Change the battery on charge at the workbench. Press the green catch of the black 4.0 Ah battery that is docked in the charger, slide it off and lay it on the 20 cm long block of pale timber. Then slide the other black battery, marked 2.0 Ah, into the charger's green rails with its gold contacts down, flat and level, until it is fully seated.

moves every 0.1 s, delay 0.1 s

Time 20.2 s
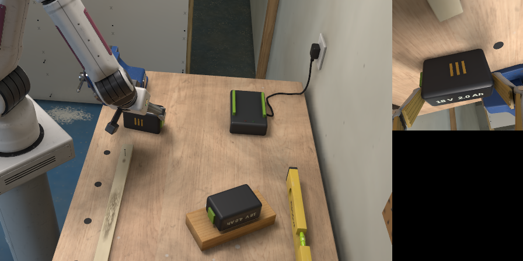C542 R471718513515577562403501523114

R500501500
hold
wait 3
R500499502493500502500
R500499503486500504500
R501498505480500505500
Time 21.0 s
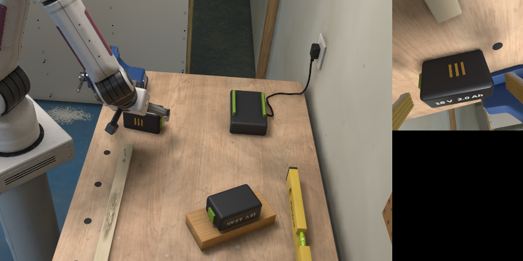C542 R471719513514578561403500523144

R502498505478500505500
R502497506478500504500
R502497505478500504500
R502497505478500504500
R502497505477500505500
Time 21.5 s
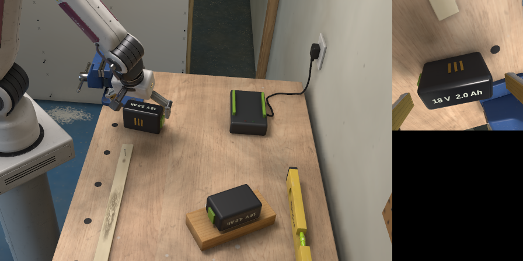C542 R471718515509592539403499523144

R502497505477500505500
R502497505477500505500
R502497505478500504500
R502497505479497504500
R501498503485483503500
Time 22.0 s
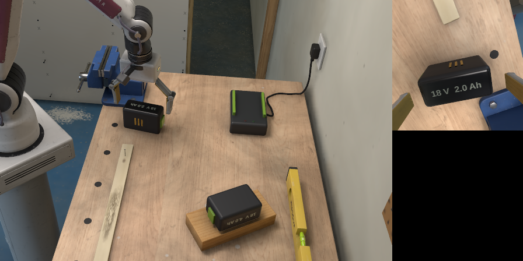C542 R472717517501600505403500522144

R501499501492466503500
R500500500498453504500
R500500500500447505500
R500500500501446505500
R500500500501445505500
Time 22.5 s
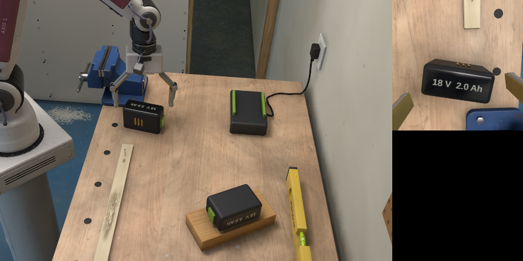C542 R473716518498600491403496478144

R500500500501445505500
R500500500501445504500
R500500500501445504500
R500500500501445505500
R500500500501445505500
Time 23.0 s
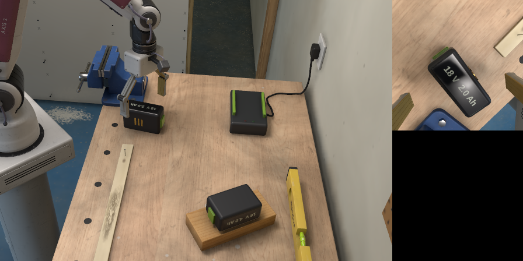C542 R473716518498600491447492416144

R500500500501445505500
R500500500501445505500
R500500500501445505500
R500500500501445505500
R500500500501445505500
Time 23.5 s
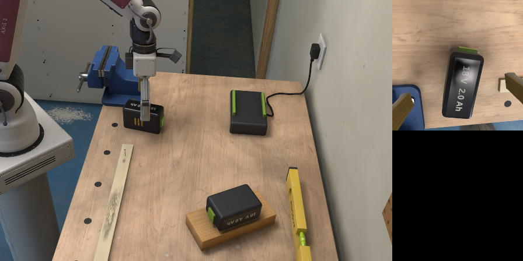C542 R473716518498600491515492401144

R500500500501445505500
R500500500501445505500
R500500500501445504500
R500500500501448504500
R500500500501463503500
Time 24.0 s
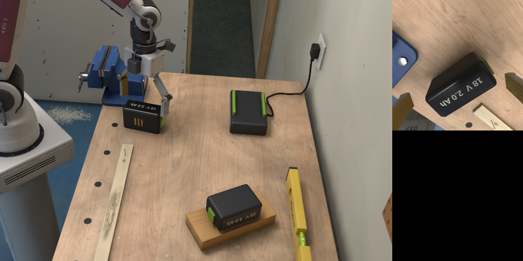C542 R473716518498600491585497447144

R500500500501479502500
hold
hold
hold
hold
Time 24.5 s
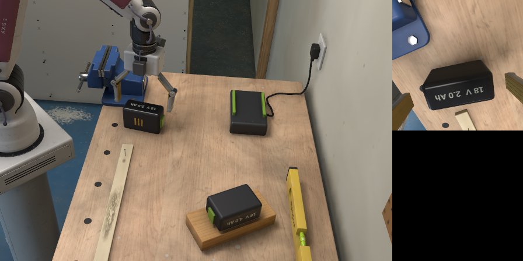C542 R473716518498600492598500478144

R500505501492501502500
R501509501486501503460
R501509501486500503460
R501505500491500501460
R500502500
R500501500499500500500
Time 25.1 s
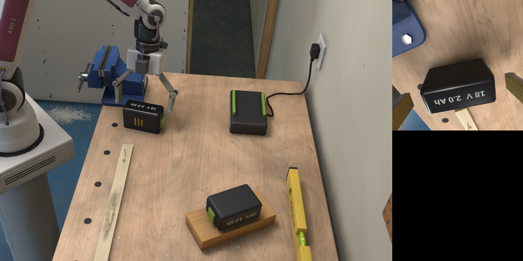C542 R473719518495598479597500477144

hold
R500500500
hold
R500500500500500500460
R500500500500500500490
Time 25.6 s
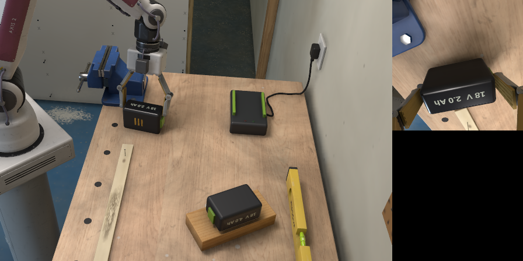C542 R473719518495597478597500477111

R500498500501500499490
R502490500504503494490
R505481500507505488500
R507474499510508483500
R508474499511509481500
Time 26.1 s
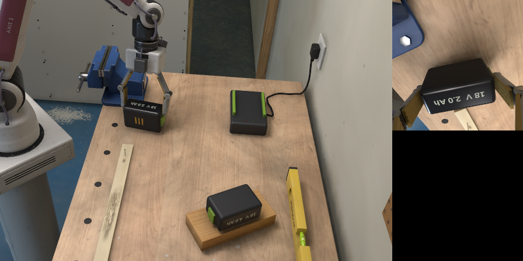C542 R473717518500598482597496475111

R510476498511511481500
R513479496511512482500
R517482494511513483500
R520485493511513483500
R523488492512514484500
